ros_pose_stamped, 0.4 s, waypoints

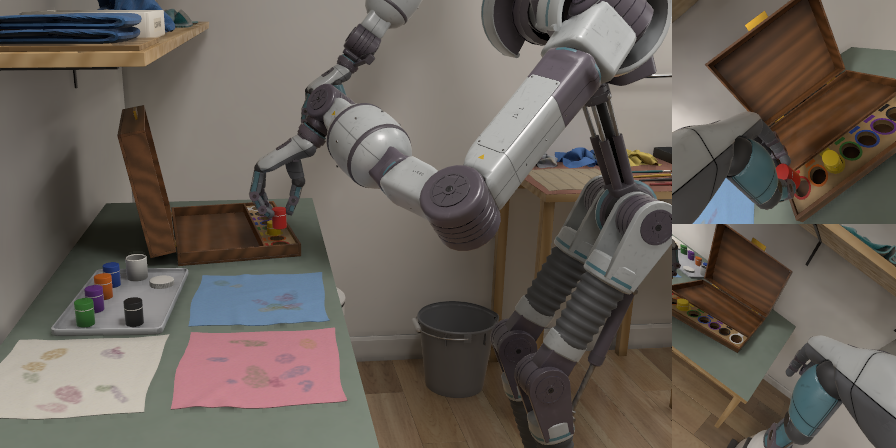R 518 -529 209, -1 0 -100, 100 9 -1, 62, tips 21 2 153, 21 114 155, 8 55 93. L 668 -18 107, 1 0 -100, -100 -4 -1, 23, tips 22 -35 153, 30 -77 155, 6 -78 155. Base. Camera 712 1601 553, -10 -95 -29, -99 11 0
right_pose: {position: {x: 0.5183, y: -0.5288, z: 0.2087}, orientation: {x: -0.676, y: -0.737, z: 0.002, w: 0.003}}
right_gripper: {position: 0.0619}
right_thumb: {thumb_x: 0.0210, thumb_y: 0.0020, thumb_z: 0.1534}
right_index: {index_x: 0.0213, index_y: 0.1138, index_z: 0.1547}
right_middle: {middle_x: 0.0085, middle_y: 0.0546, middle_z: 0.0931}
left_pose: {position: {x: 0.6683, y: -0.0183, z: 0.1066}, orientation: {x: -0.720, y: 0.694, z: -0.002, w: 0.002}}
left_gripper: {position: 0.0227}
left_thumb: {thumb_x: 0.0216, thumb_y: -0.0348, thumb_z: 0.1529}
left_index: {index_x: 0.0298, index_y: -0.0775, index_z: 0.1546}
left_middle: {middle_x: 0.0058, middle_y: -0.0782, middle_z: 0.1547}
base: {forward: 0.0000, left: 0.0000, turn_left: 0.000}

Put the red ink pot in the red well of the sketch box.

right_pose: {position: {x: 0.5186, y: -0.5283, z: 0.2092}, orientation: {x: -0.676, y: -0.737, z: 0.002, w: 0.003}}
right_thumb: {thumb_x: 0.0214, thumb_y: 0.0014, thumb_z: 0.1533}
right_index: {index_x: 0.0213, index_y: 0.1145, index_z: 0.1546}
right_middle: {middle_x: 0.0085, middle_y: 0.0547, middle_z: 0.0932}
left_pose: {position: {x: 0.6666, y: -0.0195, z: 0.0792}, orientation: {x: -0.719, y: 0.695, z: -0.001, w: 0.000}}
left_gripper: {position: 0.0082}
left_thumb: {thumb_x: 0.0216, thumb_y: -0.0416, thumb_z: 0.1510}
left_index: {index_x: 0.0298, index_y: -0.0715, index_z: 0.1526}
left_middle: {middle_x: 0.0065, middle_y: -0.0742, middle_z: 0.1530}
